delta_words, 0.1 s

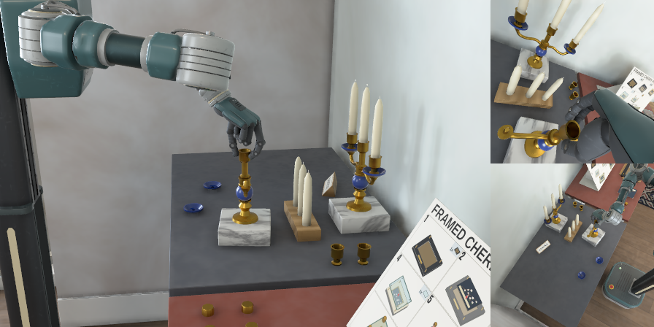R -2 445 1305, 1 100 -1, 93 -1 -37, 27, tips 11 25 125, 24 67 126, 5 67 126, -10 43 56, -22 42 51. Base. Camera 671, 0 34 94, 100 1 0

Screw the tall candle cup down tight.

R right 1 down 1 near 1 ccw 15 open 3t501499500i500503500m500501500r500500500l501499500
